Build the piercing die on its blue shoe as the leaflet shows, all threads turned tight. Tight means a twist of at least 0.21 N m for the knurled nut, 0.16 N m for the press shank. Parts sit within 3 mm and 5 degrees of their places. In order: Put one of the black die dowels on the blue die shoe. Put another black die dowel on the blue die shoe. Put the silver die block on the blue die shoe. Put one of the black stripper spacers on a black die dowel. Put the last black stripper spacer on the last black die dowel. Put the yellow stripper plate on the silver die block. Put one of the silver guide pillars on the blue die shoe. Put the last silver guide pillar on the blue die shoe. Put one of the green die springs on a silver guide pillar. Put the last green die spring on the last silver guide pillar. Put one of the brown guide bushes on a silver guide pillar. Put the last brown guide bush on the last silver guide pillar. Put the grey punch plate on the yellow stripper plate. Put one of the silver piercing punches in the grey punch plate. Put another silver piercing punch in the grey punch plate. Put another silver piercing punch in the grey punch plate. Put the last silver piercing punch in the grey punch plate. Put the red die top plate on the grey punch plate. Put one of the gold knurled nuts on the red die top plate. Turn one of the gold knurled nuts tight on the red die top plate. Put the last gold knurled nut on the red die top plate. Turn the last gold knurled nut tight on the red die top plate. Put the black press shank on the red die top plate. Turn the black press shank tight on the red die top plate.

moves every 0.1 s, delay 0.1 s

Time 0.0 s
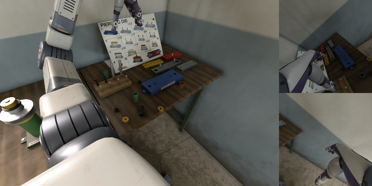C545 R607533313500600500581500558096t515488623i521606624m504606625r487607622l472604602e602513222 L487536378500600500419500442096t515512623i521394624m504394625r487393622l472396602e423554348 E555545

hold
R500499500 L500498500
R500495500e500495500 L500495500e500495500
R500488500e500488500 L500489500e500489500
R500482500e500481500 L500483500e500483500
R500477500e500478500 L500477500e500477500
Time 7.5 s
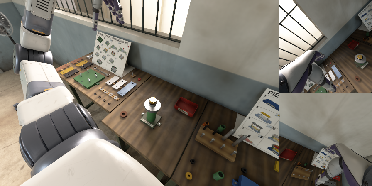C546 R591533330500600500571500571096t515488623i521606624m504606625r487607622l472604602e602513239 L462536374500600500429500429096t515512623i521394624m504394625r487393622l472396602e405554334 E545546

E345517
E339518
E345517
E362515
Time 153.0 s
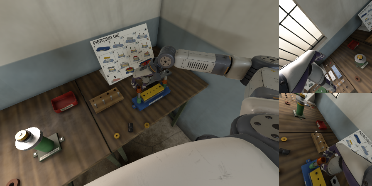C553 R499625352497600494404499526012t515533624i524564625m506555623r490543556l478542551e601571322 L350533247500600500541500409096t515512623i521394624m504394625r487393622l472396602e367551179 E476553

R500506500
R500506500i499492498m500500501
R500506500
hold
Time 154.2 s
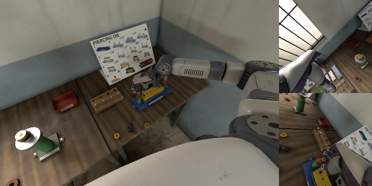C553 R499637352497600493403499526012t515533624i524565625m506555624r490543556l478542551e599575322 L350533247500600500541500409096t515512623i521394624m504394625r487393622l472396602e367551179 E476553

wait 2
Rt501505499i499495499
Rt501500500i500499500
Rt500498500i500502500m500502500
Rt500496500i500504500m500505500
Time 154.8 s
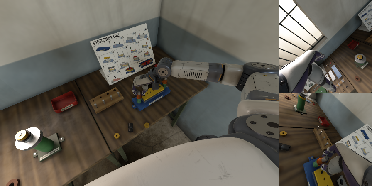C553 R499639352497600494404498526013t515532624i524565626m506555624r490543556l478542551e599576322 L350533247500600500541500409096t515512623i521394624m504394625r487393622l472396602e367551179 E476553

Rt500489500i500511500m500515501r500499502l500499501
Rt500478500i500521500m500523501r500500504l501498505
Rt500477501i500520500m500527501r500499504l501499504
Rt500484500i499511499r500497504l501498504
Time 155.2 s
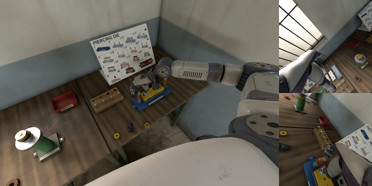C553 R499639352497600494404498526048t515516624i524582626m506575625r490543559l478540554e599576322 L350533247500600500541500409096t515512623i521394624m504394625r487393622l472396602e367551179 E476553

Rr500498504l501499504
Rr500499505l501499504
Rm500501500
hold
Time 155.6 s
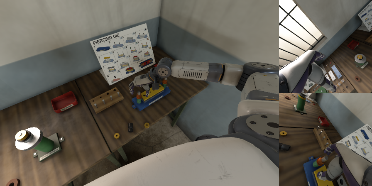C553 R499639352497600494404498526069t515505624i523589625m506589625r490540565l479539558e599576322 L350533247500600500541500409096t515512623i521394624m504394625r487393622l472396602e367551179 E476553

Rr500500501
Rl500500501
hold
R500499500
R500491500
R500477500e503488502
R501461503500501500500
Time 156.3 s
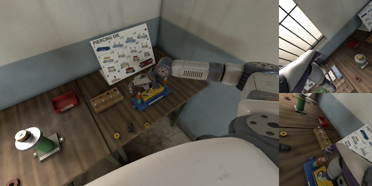C553 R499637352497600494403498526069t515505624i523589625m506589625r490540566l479539560e599576322 L350533247500600500541500409096t515512623i521394624m504394625r487393622l472396602e367551179 E476553

R505451509500503500500
R512458520500507500500
R522479535501513499500
R528501546501517498500
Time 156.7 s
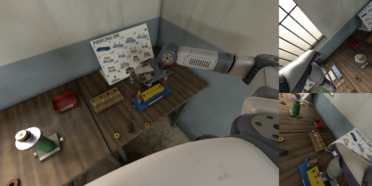C553 R502621357496600494405498532069t515505624i523589625m506589625r490540566l479539560e602569322 L350533247500600500541500409096t515512623i521394624m504394625r487393622l472396602e367551179 E476553

R531513551501519498500
R531517552501519499500
R531517551502519499500
R531517550502519498500
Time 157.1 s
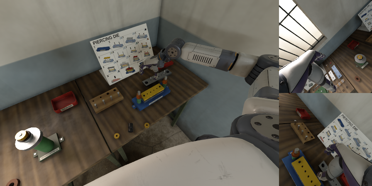C553 R513625377497600496416500554069t515505624i523589625m506589625r490540566l479539560e603569321 L350533247500600500541500409096t515512623i521394624m504394625r487393622l472396602e367551179 E476553

R530518550502519498500e493502505
R529521549502519498500
R528527547502518498500
R524536539501515499500
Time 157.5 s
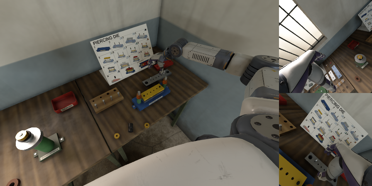C553 R525633396499600499432500574069t515505624i523589625m506589625r490540566l479539560e601570323 L350533247500600500541500409096t515512623i521394624m504394625r487393622l472396602e367552179 E476553

R518546531501511499500
R512549520502508499500
R505545510
R501531503
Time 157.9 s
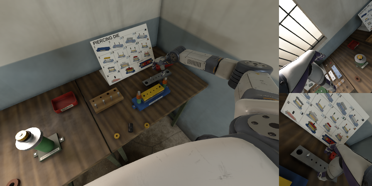C553 R532650407500600500444500583069t515505624i523589625m506589625r490540566l479539560e594577325 L350533247500600500541500409096t515512623i521394624m504394625r487393622l472396602e367552179 E476553

R499516500
hold
R500500500
hold
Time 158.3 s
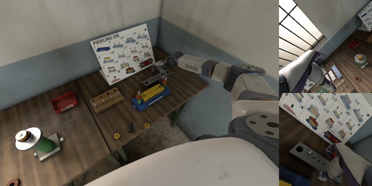C553 R532656407500600500444500583069t515505624i523589625m506589625r490540566l479539560e592581325 L350533247500600500541500409096t515512623i521394624m504394625r487393622l472396602e367552179 E476553

R500501500
R500507500
R500513500
R500517500
R500516500
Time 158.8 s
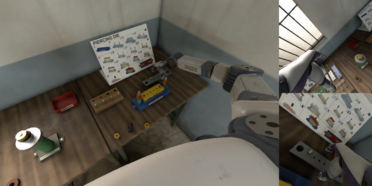C553 R532658407500600501444499583069t515505624i523589625m506589625r490540566l479539560e591582325 L350533247500600500541500409096t515512623i521394624m504394625r487393622l472396602e367552179 E476553

R500510500
hold
hold
hold
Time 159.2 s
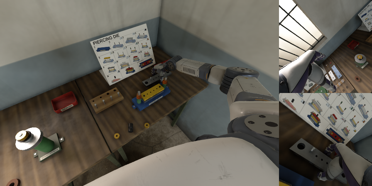C553 R532662407500600500444499583069t515505624i523589625m506589625r490540566l479539560e590584325 L350533247500600500541500409096t515512623i521394624m504394625r487393622l472396602e367552179 E476553

Rt500506500i500493500m500495500
hold
Rt500506500i500494500m500495500
Rt500505500i500494500m500495500
Rt500504500m500495499
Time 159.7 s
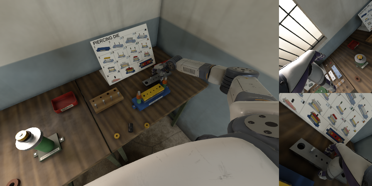C553 R532662407500600500444500583058t515510624i523582625m506584625r490540566l479539560e590584325 L350533247500600500541500409096t515512623i521394624m504394625r487393622l472396602e367552179 E476553

Rt500504500i500495500m500495499
Rt500504500i500501500m500495500
Rt500499500
Rt500508500i500496500l500500499
Rt502525495i499487498m500490497r500500497l500501498
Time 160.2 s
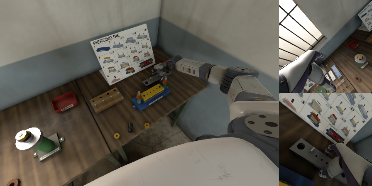C553 R532662407500600501444499583051t515514624i523580625m506578625r490540566l479539560e590584325 L350533247500600500541500409096t515512623i521394624m504394625r487393622l472396602e367552179 E476553

Rt503539488i499480496m499482494l501500497
Rt504541486i498479495m499480493r500500497l501501497
R500498500t504542485i498477495m499478493r500500497
R500495500r500500497l501500498
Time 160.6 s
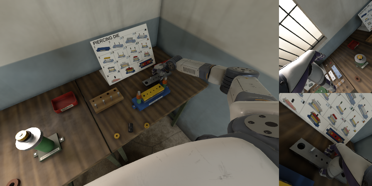C553 R532662407500600501444499583046t515517624i523578625m506578625r490540563l479539556e590584325 L350533247500600500541500409096t515512623i521394624m504394625r487393622l472396602e367552179 E476553

R500486500r500500497l500500498
R500474500i498476495r500500497l500500498e508486503
R499458500
R497444497r500501497l500501498
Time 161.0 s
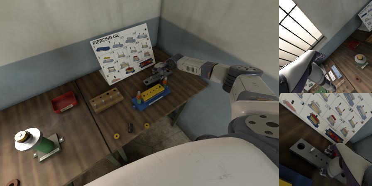C554 R532657406500600500444500583046t515517624i523578625m506578625r490540559l479540554e591581324 L350533247500600500541500409096t515512623i521394624m504394625r487393622l472396602e367551178 E476553

R495438487
R491441475
R488453462r500501499l500501499
R486464453
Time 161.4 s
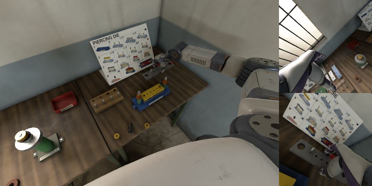C553 R530637401500600501444499583045t515517625i523577626m506577625r490541557l478541552e599573323 L350533247500600500541500409096t515512623i521394624m504394625r487393622l472396602e367551179 E476553

R484469449
R484471448499499500500r499501499
R483472448
R483472448500499500500
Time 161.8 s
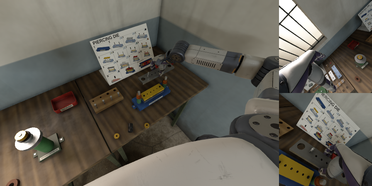C553 R524627382500600501444500583045t515517625i523577626m506577625r490542556l478541551e607568318 L350533247500600500541500409096t515512623i521394624m504394625r487393622l472396602e367551179 E476553

R485479454
R489491464
R493502477499499500500
R497507490
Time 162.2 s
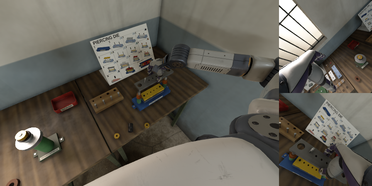C553 R519622366500600501443499582045t515517625i524577626m506577625r490542556l478542551e610565315 L350533247500600500541500409096t515512623i521394624m504394625r487393622l472396602e367551179 E476553

R499506498
R500504500
R499500499
hold
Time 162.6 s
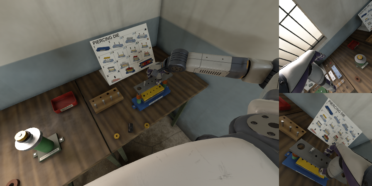C553 R519625365500600500443500582045t515517625i524577626m506577625r490542556l478542551e610567314 L350533247500600500541500409096t515512623i521394624m504394625r487393622l472396602e367551179 E476553

hold
hold
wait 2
R500495498
hold
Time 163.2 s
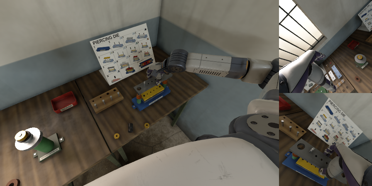C553 R519626365500600500443500582045t515517625i524577626m506577625r490542556l478542551e610567314 L350533247500600500541500409096t515512623i521394624m504394625r487393622l472396602e367551179 E476553

hold
R500495498
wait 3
R500501499500500501500
R499507499499499502500
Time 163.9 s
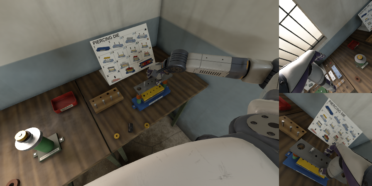C553 R519625365500600500443500582045t515517625i524577626m506577625r490542556l478542551e610567314 L350533247500600500541500409096t515512623i521394624m504394625r487393622l472396602e367551179 E476553

R499513498e500501500
R499514498e498502501
R500508499e499503500
R500501499e500501500
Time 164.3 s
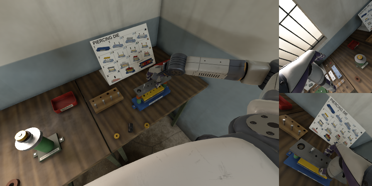C553 R518631364498600499442500581045t515517625i524577626m506577625r490542556l478542551e610568314 L350533247500600500541500409096t515512623i521394624m504394625r487393622l472396602e367551179 E476553

Re500499500
hold
hold
hold
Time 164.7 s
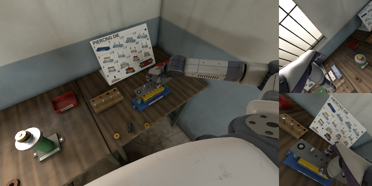C553 R519633364498600499442500581045t515517625i524577626m506577625r490542556l478542551e610568314 L350533247500600500541500409096t515512623i521394624m504394625r487393622l472396602e367551179 E476553

R500496499
R500496499501500500500
R500498499
R500500498t503542485r500501500
